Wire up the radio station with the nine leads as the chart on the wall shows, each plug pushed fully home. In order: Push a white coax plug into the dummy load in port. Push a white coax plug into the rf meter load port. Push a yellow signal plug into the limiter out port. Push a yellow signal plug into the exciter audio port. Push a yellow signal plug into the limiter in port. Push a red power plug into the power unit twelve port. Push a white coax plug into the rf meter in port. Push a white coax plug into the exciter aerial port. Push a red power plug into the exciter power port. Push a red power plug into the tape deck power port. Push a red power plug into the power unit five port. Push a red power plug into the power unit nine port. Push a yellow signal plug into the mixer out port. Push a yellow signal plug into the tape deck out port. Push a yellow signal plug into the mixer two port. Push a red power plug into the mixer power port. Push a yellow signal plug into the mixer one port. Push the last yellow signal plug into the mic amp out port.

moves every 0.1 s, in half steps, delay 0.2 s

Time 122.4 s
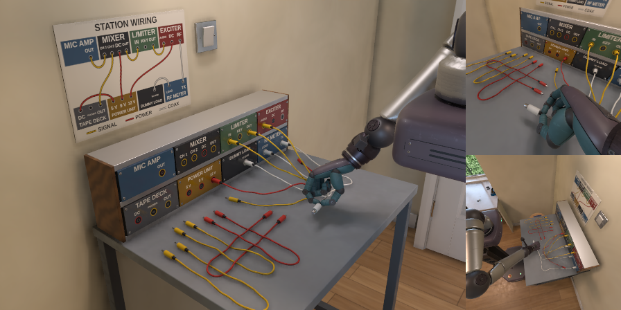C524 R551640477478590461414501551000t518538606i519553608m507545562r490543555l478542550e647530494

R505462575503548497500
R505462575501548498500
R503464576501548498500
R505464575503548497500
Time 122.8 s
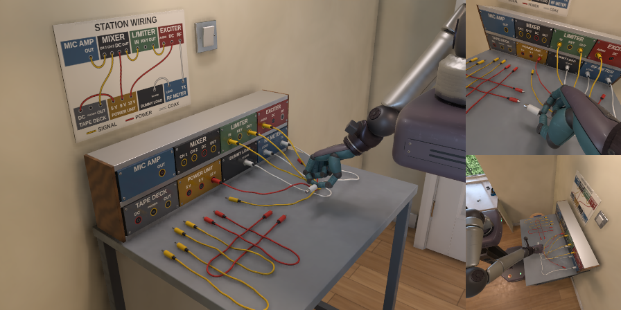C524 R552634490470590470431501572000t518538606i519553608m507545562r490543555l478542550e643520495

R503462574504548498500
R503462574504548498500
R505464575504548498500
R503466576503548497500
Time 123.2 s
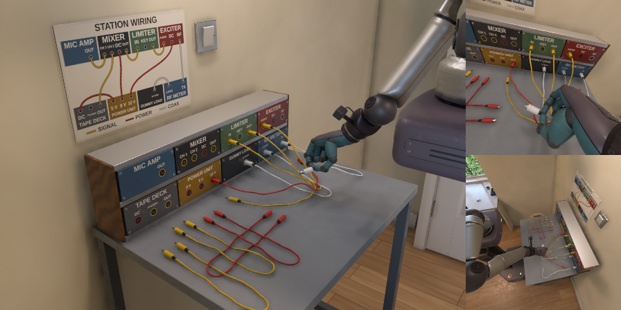C524 R552628503464591480453500588000t518538606i519553608m507545562r490543555l478542550e637511496

R505468578503548497500
R503470579501548498500
R505472578500548497500
R503474579500548497500
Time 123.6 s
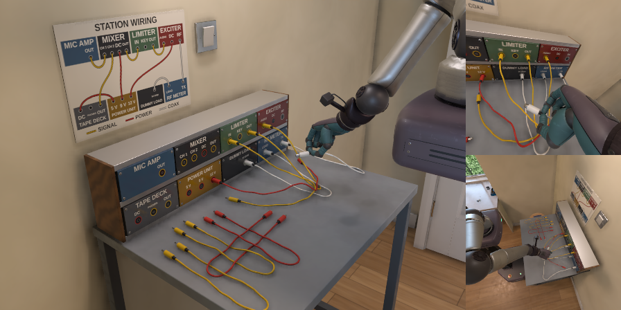C524 R552622518461592493482500598000t517538606i519553608m507545562r490543555l478542550e629503497

R503476579501548496500
R503478579501548496500
R503476579501548496500e435472500
R503476579500548497500i502490494
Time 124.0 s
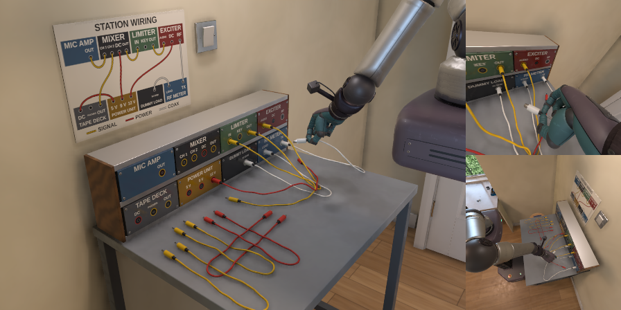C524 R553619532462592503509500600000t517538606i519553608m507545562r490543555l478542550e618497497

R503478579500548497500
R503480576500548497500
R500484577500548497500t501510495
R502488581501548496500e441506505
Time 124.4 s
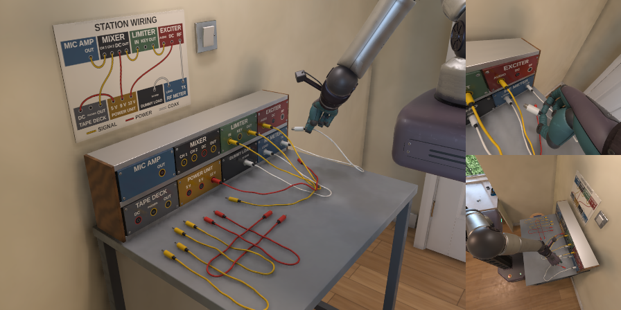C524 R554616544465593511532501595000t518538606i519553608m507545562r490543555l478542550e608493497

R502494584500548497500
R504502582500548497500
R500510577500544497500
R494516569500538497500
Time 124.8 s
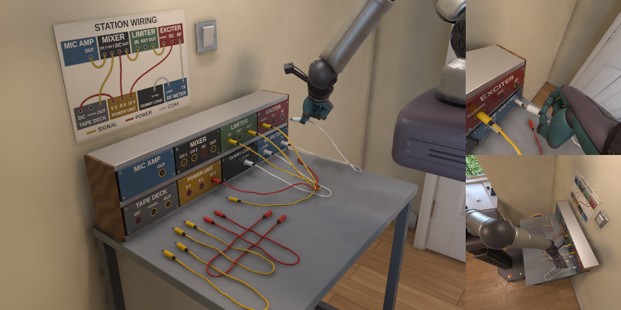C524 R554615560472594521559500581000t517538606i519553608m507545562r490543555l478542550e599495498

R485520555498528499500
R478524544
R478522529
R486514517
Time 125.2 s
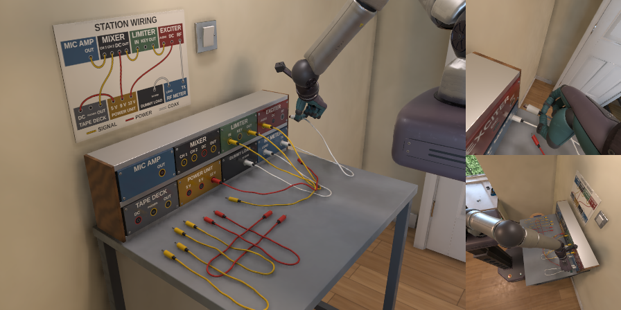C524 R552619570476594524570500571000t517538606i519553608m507545562r490543555l478542550e593503501

hold
hold
hold
R501498498505494504500
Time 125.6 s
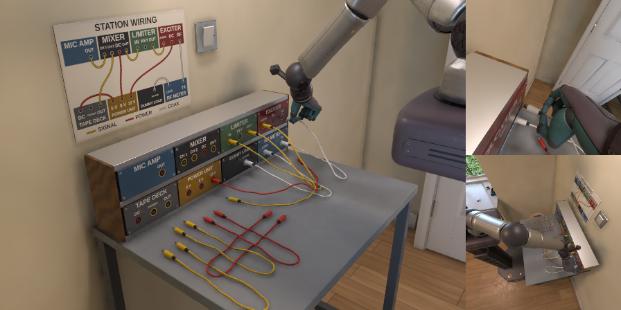C524 R550620571476594524571500571000t517538606i519553608m507545562r490543555l478542550e591506501

R501498498508490506500
R504500498512482510500
R504500498512478513500
R504500498511478515500
R504500498508482512500
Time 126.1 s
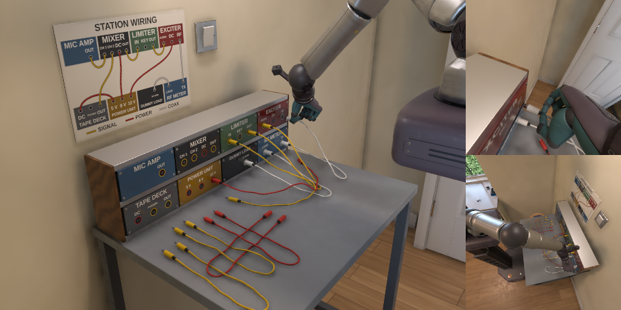C524 R550620572469591527565499576000t517538606i519553608m507545562r490543555l478542550e593505501

R503498497506488508500
hold
R500498497
hold
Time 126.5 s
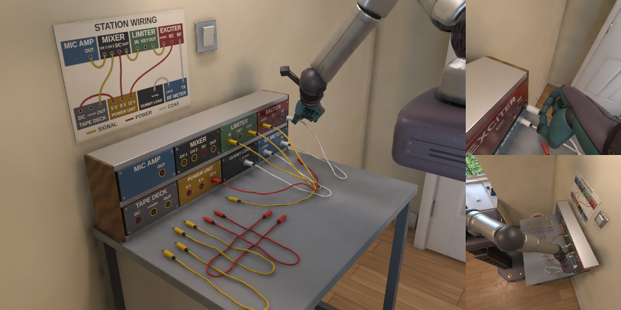C524 R550620572463589527559500581000t517538606i519553608m507545562r490543555l478542550e597505502

hold
hold
R500496500497502497500
R496496502495504496500
R495496503
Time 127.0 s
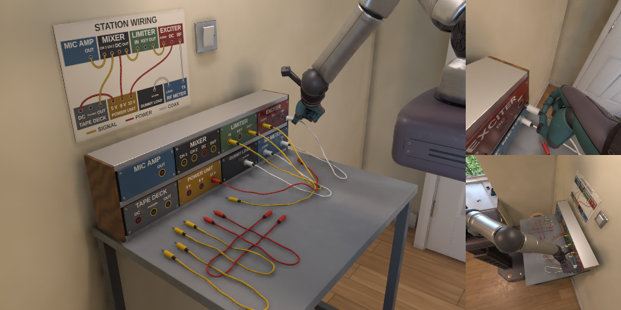C524 R550620572462589527558500581000t517538606i519553608m507545562r490543555l478542550e597505502

R492496503
R492498503
R490498505
R492498506
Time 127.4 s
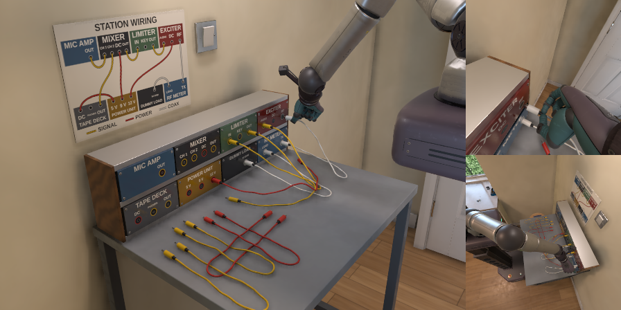C524 R549620573464590526559500580000t517538606i519553608m507545562r490543555l478542550e595505501

R493498505
hold
Rt502511494i502489493
Rt502513493i502487492
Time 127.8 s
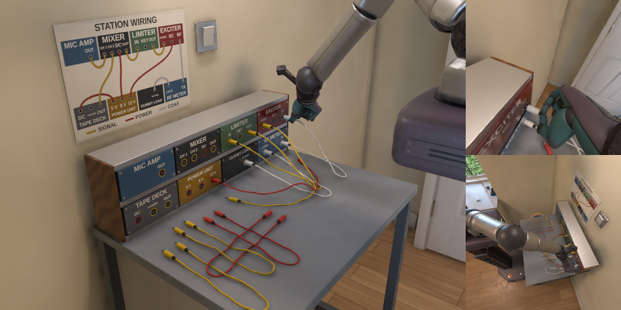C524 R548620574464590526560500580000t517538606i519553608m507545562r490543555l478542550e594506502

Rt503515491i503485490
Rt503517489i504484488
Rt503519488i504482487
R495496503t504522485i505480484
R486496507
R481496507
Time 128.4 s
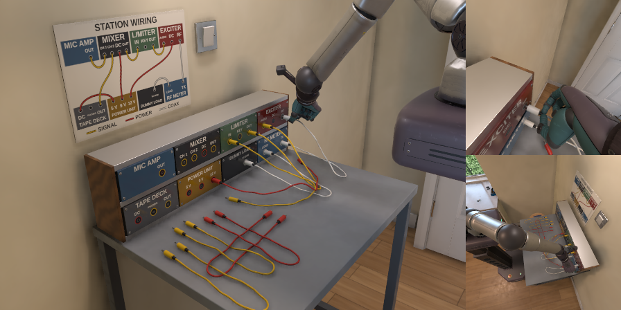C524 R548620574464590526560500580000t517539606i519552608m507545562r490543555l478542550e594506502

R478494507
R477494509500500500500
R475494510
R479496509
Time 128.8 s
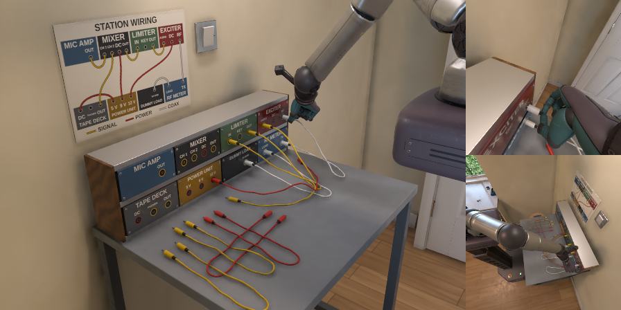C524 R546620575464590527560500580000t516539606i519553608m507545562r490543555l478542550e593507502

hold
hold
hold
hold
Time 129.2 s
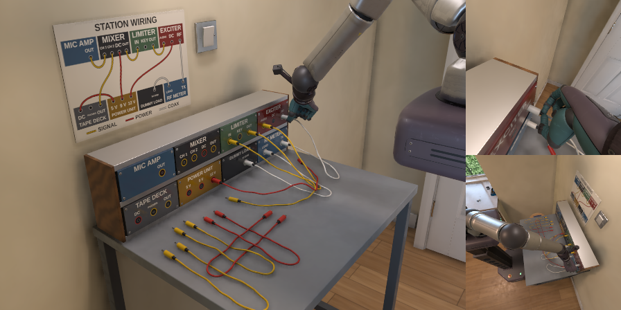C524 R546620575465590526560500580000t515539605i519553608m507545562r490543555l478542550e592507502

hold
hold
hold
R490496502
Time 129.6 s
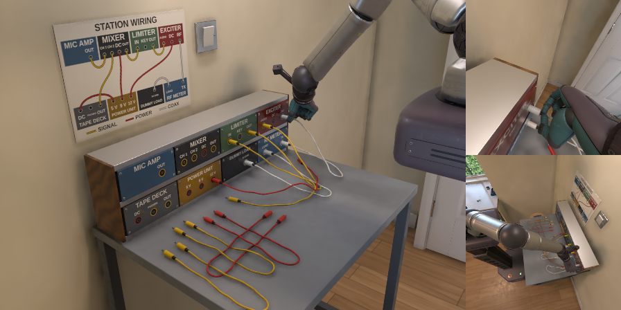C524 R546620575465590526560500580000t515539605i519553608m507545562r490543555l478542550e592507502

R497498500t504515490i503485489m500500502r500499502l500499501
R500498500t503503497i501498496m500498507r500499504l501499503
Rt502494501i499508499m500499507r500498508l501498508
Rt502492502i498509500m500498508r500499505l500498505
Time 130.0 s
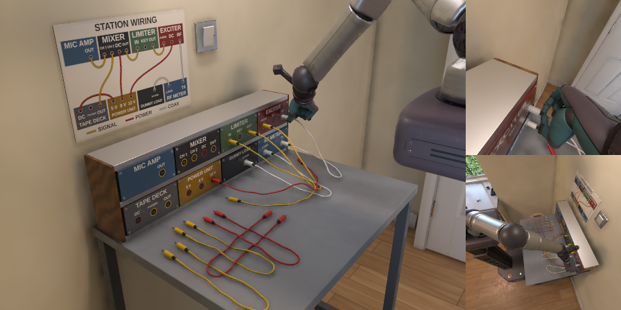C524 R546620575464590526560500580000t516539605i519553608m507545565r490542557l478541552e592507502

Rt502492502i498509501m500500503
Rt501496501i499507502m500500502r500500502l500500502
R503496497t500499500i500501501m499500502
R508480491t500501500m499500503
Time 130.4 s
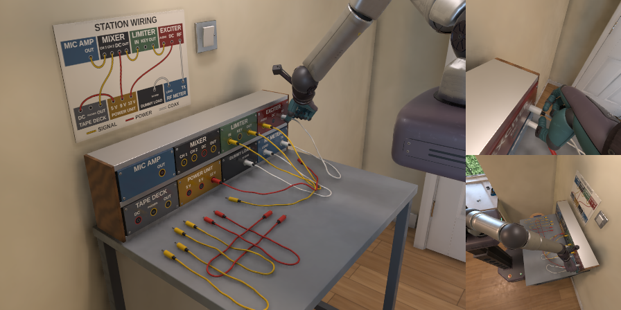C524 R546620575464590526560500580008t518531607i518564608m507543571r490541563l478539557e592507502

R514464483i500498500r500500502l500500501
R524456463500506500500e522454487
R529460438500514500500e519450484
R526476414500526500500r500499501e505460485
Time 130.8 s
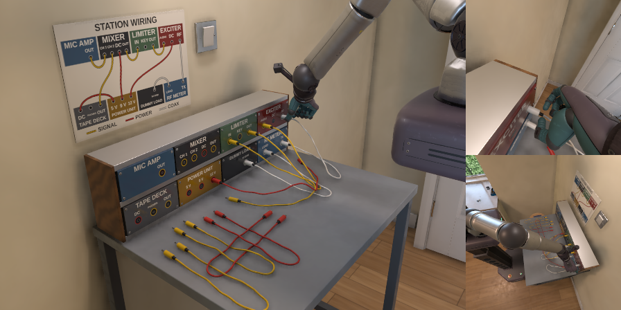C524 R547617574464590526560500580007t518531607i518563608m506543574r490541565l478540559e594502500

R518492399501534498500e486474488
R506514400500540500500
R503532413500544500500
R503556434500544500500
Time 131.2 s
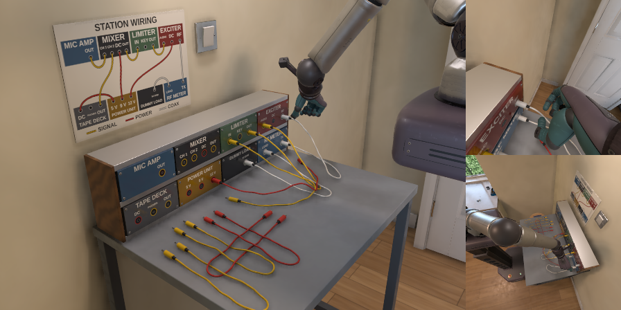C524 R551613561468590531571500571007t518532607i518563608m506543574r490540566l478540559e594497498

R502574454500544500500
R499592473501544498500
R499602486501544498500
R500606494500544500500
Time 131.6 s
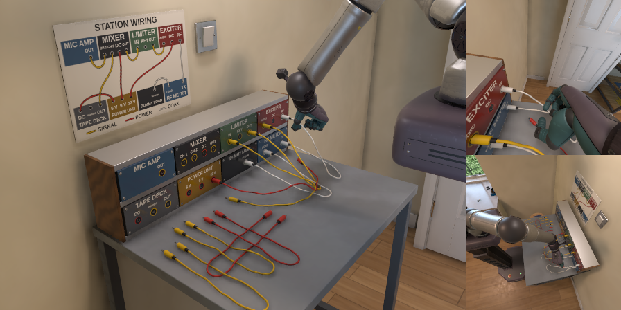C524 R552624551478589539587500548007t518532607i518563608m506543574r490540566l478540559e586506500

R503602497502540501500
R511580499502532501500
R518554500500520500500
R517528501500510500500
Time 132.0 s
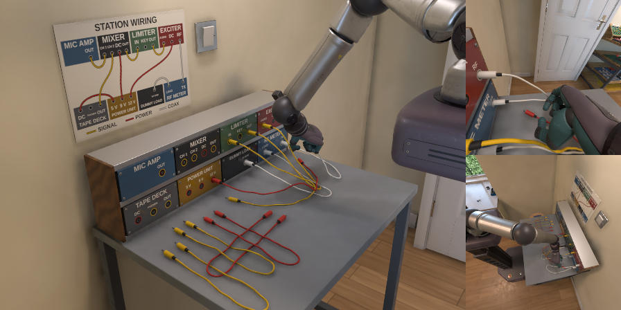C524 R552640551487589543596500529007t518532607i518563608m506543574r490540566l478540559e579524502

hold
hold
hold
hold
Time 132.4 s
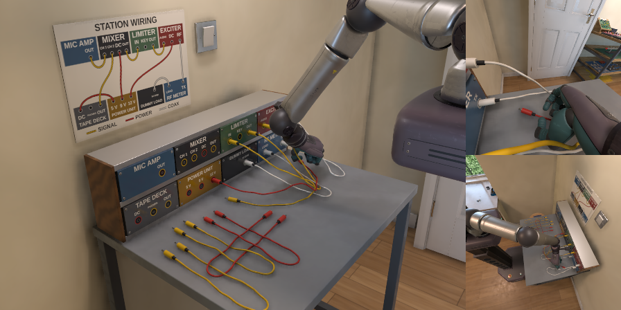C524 R554645551490589544597500523007t518532607i518563608m506543574r490540566l478540559e579528502

R500508513
R499520526500498500500
R500530531502496501500
R501536524
R501532514
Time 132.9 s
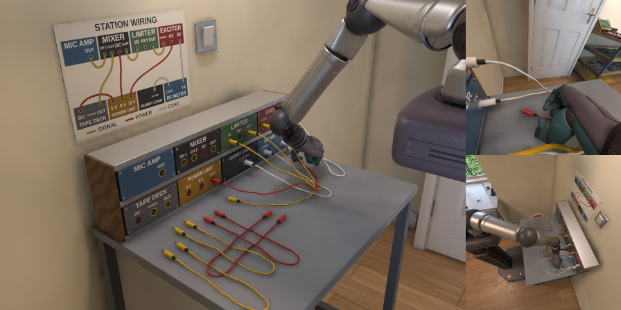C524 R554648554489589544597500524007t518532607i518563608m506543574r490540566l478540559e579531502

R500526506
R499516502
hold
hold
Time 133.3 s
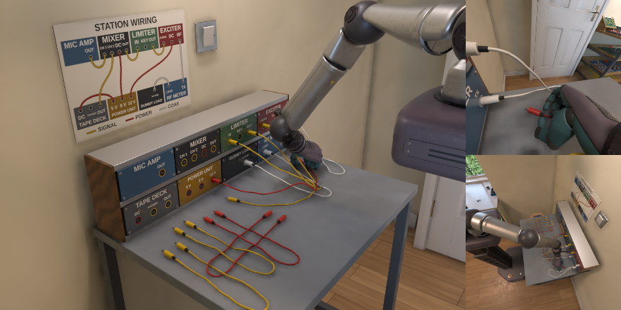C524 R554652556489589544597500525007t518532607i518563608m506543574r490540566l478540559e578535502

Rt500504500i501495500
hold
Ri500495500
Rt499502500i500495500
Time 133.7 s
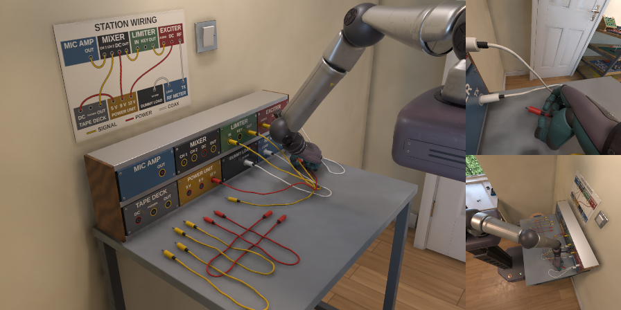C524 R554652556489589544597500525002t518534606i519559608m506543574r490540566l478540559e578536502

Ri500495500
Rt499502500i500495500
Rt499498500i500499500
Rt500507496i501492496m500500499r500500498l501500499
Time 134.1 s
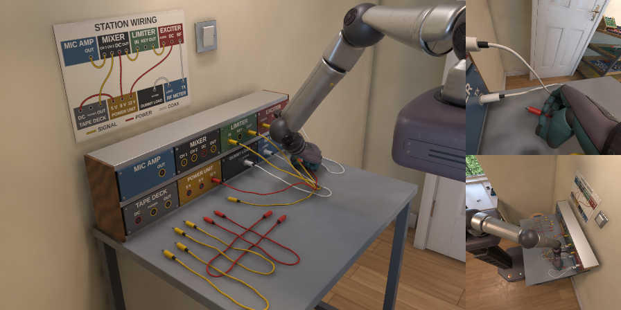C524 R554652556489589544597500525000t518536607i519556608m506543574r490540566l478540559e578536502

Rt501515491i503485490m500500497r500500497l501500498
Rt502520487i504481486l501500497
Ri504482487m500500497r500500497
Rt503519488m500500497r500500497l500500498
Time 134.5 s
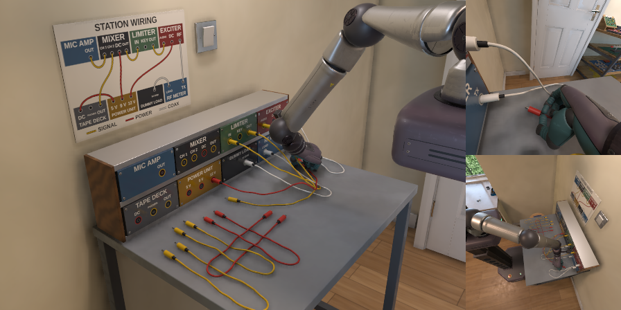C524 R554653556489589544597500525000t518537605i519553607m506543572r490540564l479540558e578536502

Rt502518489i503484489m500500497r500500497l500500498
Rt503520487i504482487m500500497r500500497l500501498
Rm500500497r500500497l500501498
Ri504481487m500500497l500501498
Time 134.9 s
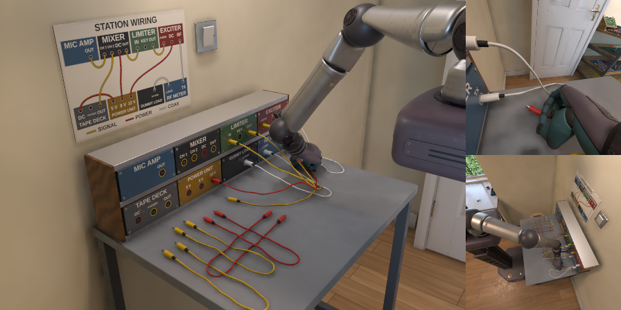C524 R554653556488589544597500525000t518538605i519553607m506543568r491540560l479540555e578536502

Rm500500497r500501498l500501498
hold
Ri504481486m500501498r499501498l500501498
R501500498
